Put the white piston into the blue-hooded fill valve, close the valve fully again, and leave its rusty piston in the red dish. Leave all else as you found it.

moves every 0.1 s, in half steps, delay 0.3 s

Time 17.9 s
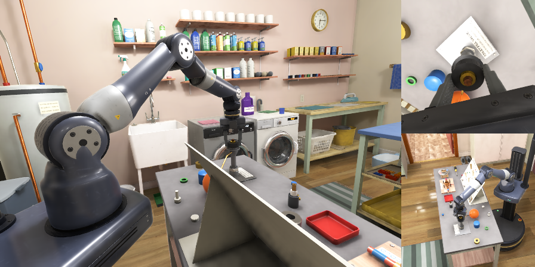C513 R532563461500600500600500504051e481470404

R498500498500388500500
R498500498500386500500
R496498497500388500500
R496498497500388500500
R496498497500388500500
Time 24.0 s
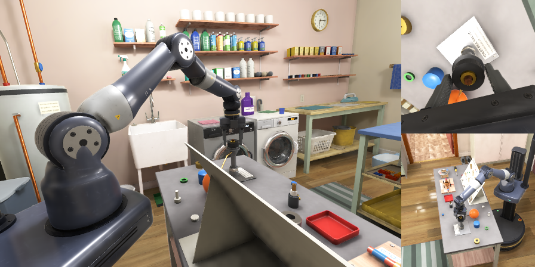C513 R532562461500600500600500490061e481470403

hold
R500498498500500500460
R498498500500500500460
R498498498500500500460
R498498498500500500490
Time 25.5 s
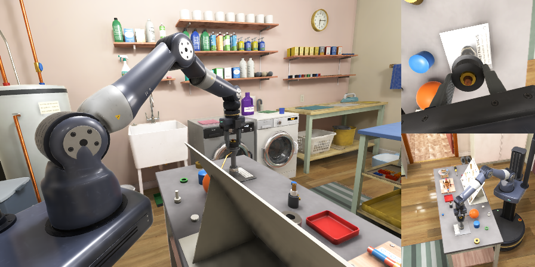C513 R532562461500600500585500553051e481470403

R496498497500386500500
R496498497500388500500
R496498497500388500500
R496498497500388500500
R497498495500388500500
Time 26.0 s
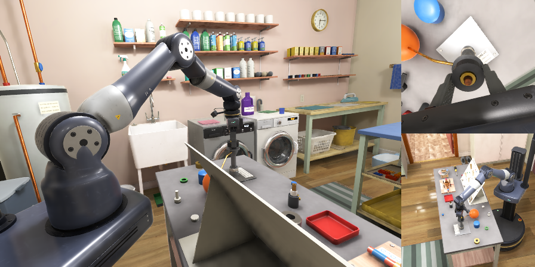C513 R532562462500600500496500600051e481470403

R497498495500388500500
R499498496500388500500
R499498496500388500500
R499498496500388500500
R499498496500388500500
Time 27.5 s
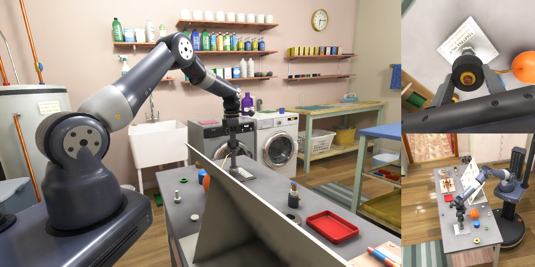C513 R532562462500600501504501400051e481469403

hold
hold
R500492498500500500510
hold
R498494498
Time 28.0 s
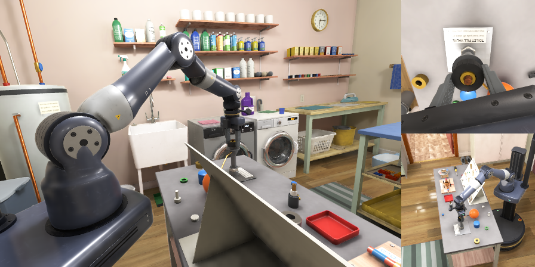C513 R532562461500600500559500420051e481469403

hold
R498500498500508500500
R500500498500546500500
R500500498500588500500
R498500498500608500500
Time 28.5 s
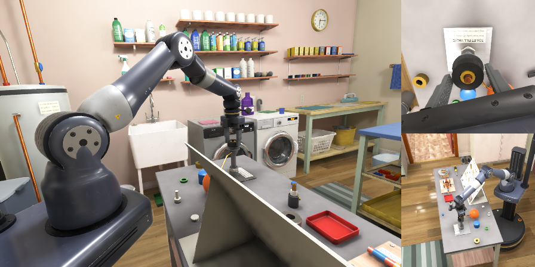C513 R532561461500600500560500420061e481469403

R498498498500612500500
R498498498500612500500
R500498500500612500500
R500500500500612500500
R498500498500614500500
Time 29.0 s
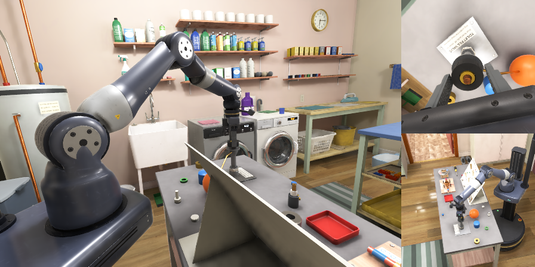C513 R532561461500600500489500401061e481469403

R498500498500612500500
R498498498500612500500
R500498498500612500500
R500498498500612500500
R498498498500612500500
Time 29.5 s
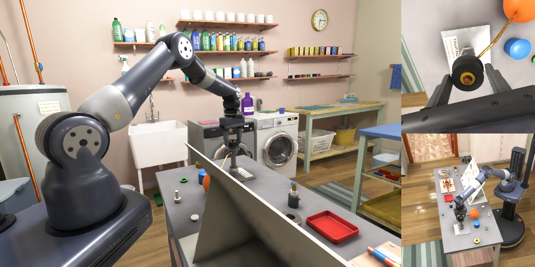C513 R532562461500600500408501460061e481469403

R498500498500612500500
R498500498500610500500
R500500498500610500500
R500498498502612500500
R500498498502612500500
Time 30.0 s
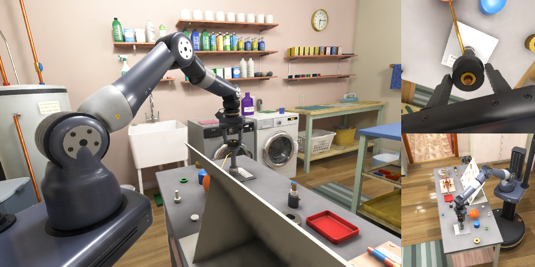C513 R532562461501600500420501560061e481469403

R498498498500612500500
R498500500500612500500
R498500500500612500500
R498498498500612500500
R500498498500612500500
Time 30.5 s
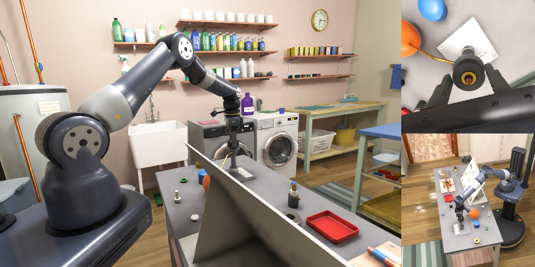C513 R532562461500600500511500599061e481469403

R500498498500612500500
R498500498500610500500
R498500498500612500500
R498500498500612498500
R500498498500606498500
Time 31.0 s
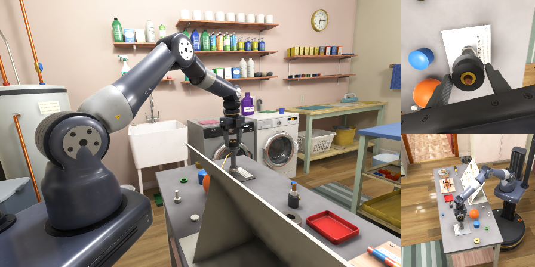C513 R532562461500600500591500541061e481470403

R500498500500564500500
R500498500500524500500
hold
R498498498500500500460
R498498498500500500460
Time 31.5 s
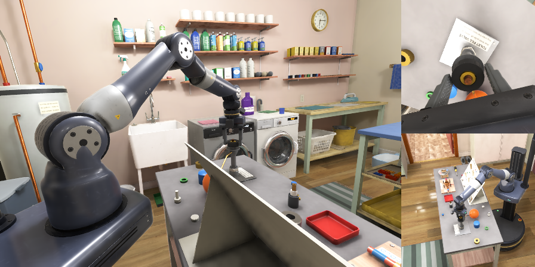C513 R532562461500600500589500453061e481470403

R498498498500500500460
R498498498500498500460
R498498498500492500490
R498498498502454500490
R498498498502412500490
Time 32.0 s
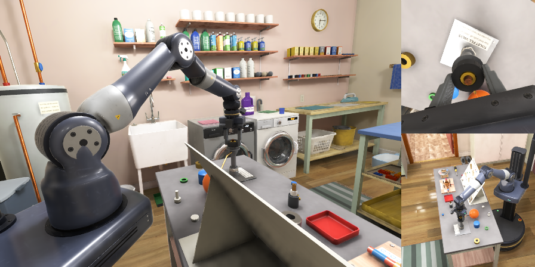C513 R532562461500600500588500452051e481470404

R498498498500392500500
R498498498500386500500
R498498498500388500500
R498498498500390500500
R498498498500390500500
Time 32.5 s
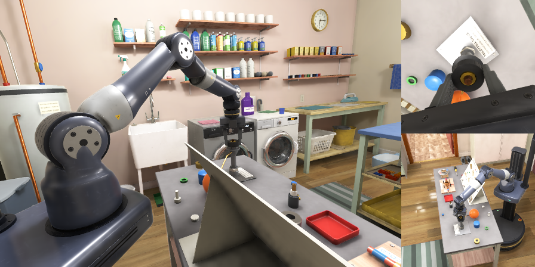C513 R532562461501600500600500505051e481469403

R498498498500388500500
R498498498500388500500
R498498498500388500500
R498498498500388500500
R498498498500388500500
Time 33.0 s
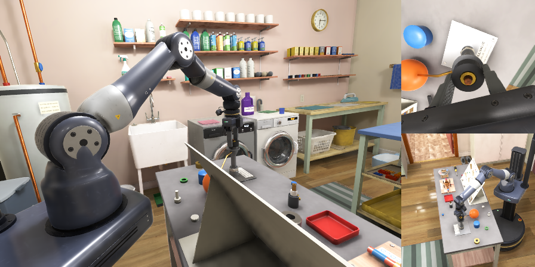C513 R532562462501600500546499589051e481469403

R498498498500388500500
R498498498498388500500
R498498498498386500500
R498498498500388500500
R498498498500388500500
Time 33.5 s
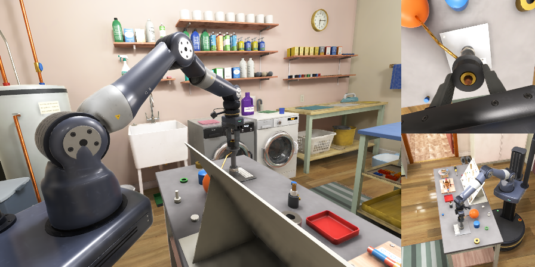C513 R532562462500600501447500585051e481469403

R498498498500388500500
R498498498500388500500
R498498498500386500500
R498498498500388500500
R498496498500388500500
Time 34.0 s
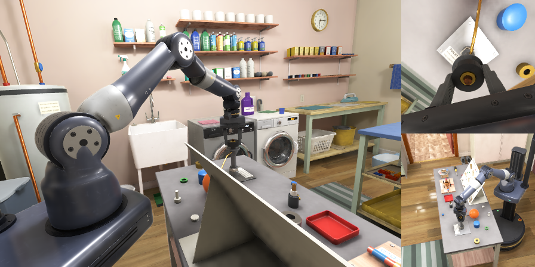C513 R532562462500600500400500497051e481469403

R498496498500390500500
R500494498500388500500
R500496498500388500500
R500496498500386500500
R498496498500390500500
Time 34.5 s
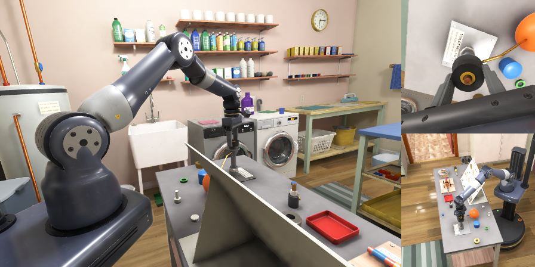C513 R532561462500600500453500412051e481469403

R498496498500396500500
R498496498500432500500
hold
hold
hold
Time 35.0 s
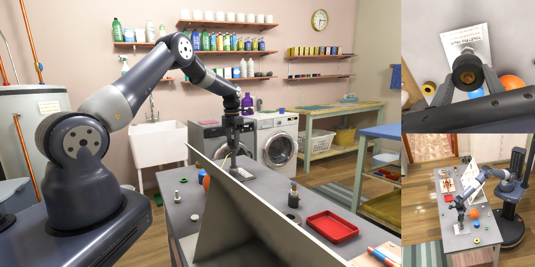C513 R532561461500600500550500414051e481469403

R500492498
R500484498
R500476498
R498470500
R498464500
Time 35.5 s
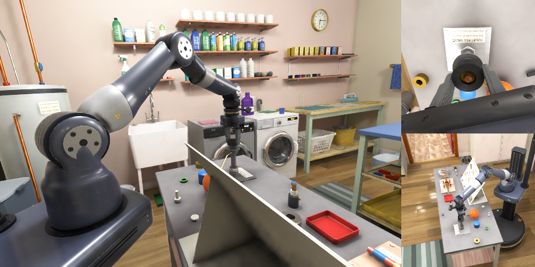C513 R532560461500600500559500419051e481469403

R501460494
R516466470502508500500
R530474444502516500500
R541494423500520500500
R546514415498522500500
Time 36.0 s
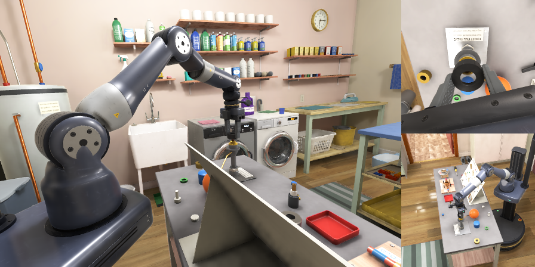C513 R532551461500600500559500419051e479466401

R546536417500522500500
R541552423500522500500
R533568432500520500500
R528580443500516500500
R522588455500514498500
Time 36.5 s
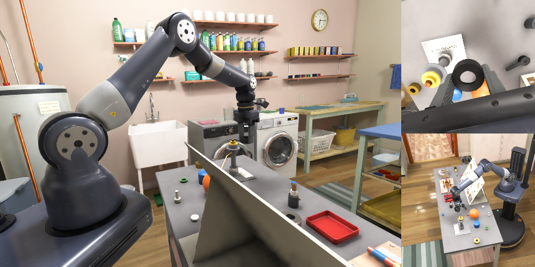C513 R544555440500600500542500409051e484461392

R517592466500512498500
R509596477500510500500
R506592485500508500500
R503572492500506498500
R501554496500506498500
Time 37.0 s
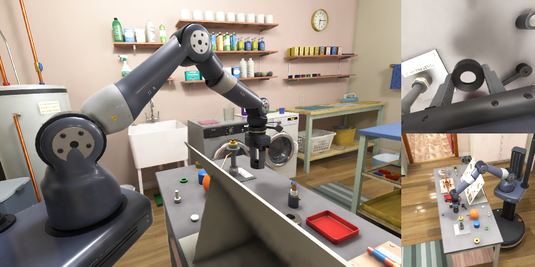C513 R551578428500600500529500404051e494469389

R500528498
R498508498
hold
hold
hold
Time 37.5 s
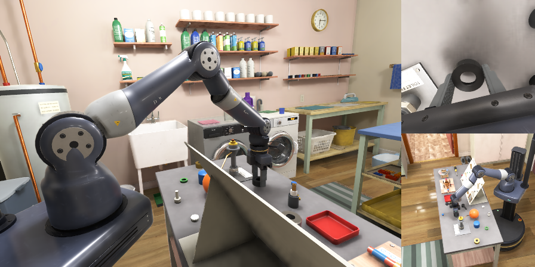C513 R552593427500600500524500403051e499479391

hold
R498514500
R498530500
R498532498
R498520498500500500515
hold
R500500500
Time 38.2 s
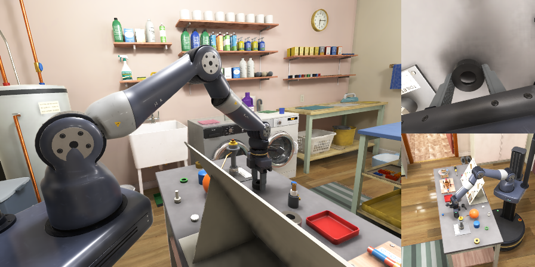C513 R551598427500600500524500403051e500482392

R500498500
R498496500
R498476498
R500452498
R498430500500496500500
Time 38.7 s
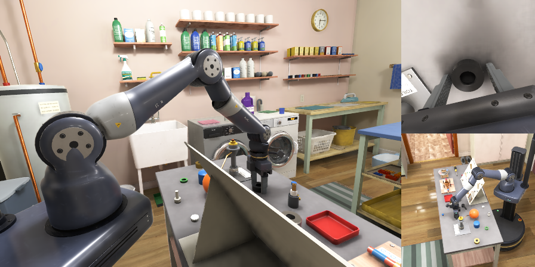C513 R552600427500600500524500403066e501484392

R495418503500492500479
R495406507500490500500
R492400513500490500500
R487400522500490500500
R482404532500490500500
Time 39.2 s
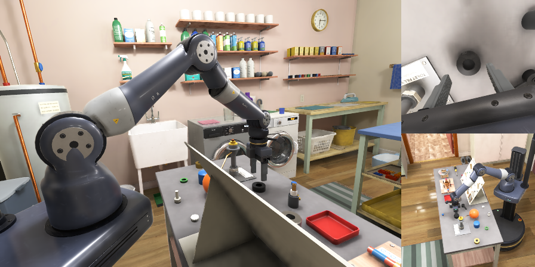C513 R551584427500600500528500404061e497475390

R474412543500490502500
R468422554500490502500
R463436568500490500500
R458452575500490500500
R453472580500490500500
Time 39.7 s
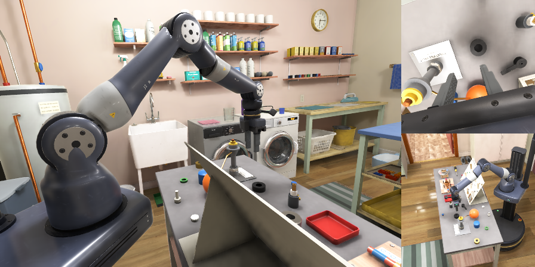C513 R546558436500600500537500407045e488463389

R453488578500490500500
R461498565500490500500
R473504547500492500500
R485504524
R493500507502498500500
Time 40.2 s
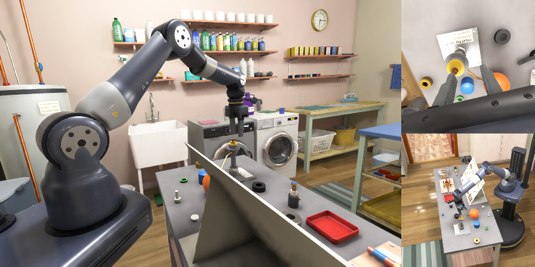C513 R534549457500600500546500411045e480463398

hold
hold
R500524498
R500546498
R501546496
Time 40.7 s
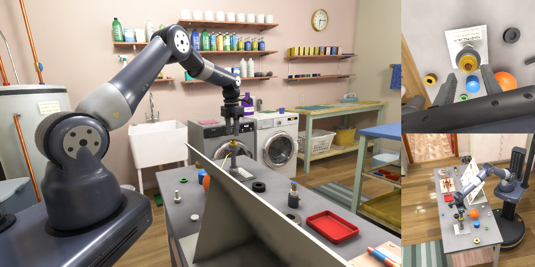C513 R532550461500600500548500412045e479465401

R500530498500500500500
R498514498
hold
hold
R498498498500500500460
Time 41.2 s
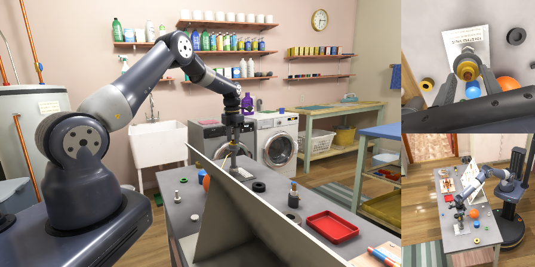C513 R532559461500600500548500412045e481468403

R500498498500500500460
R500498498500500500460
R500500498500500500467
hold
hold
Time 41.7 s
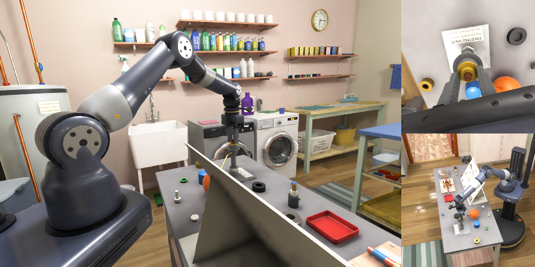C513 R532559461500600500548500412029e481469403

R498498498
R498490498
R498478498
R500466498
R500458500
R500452500
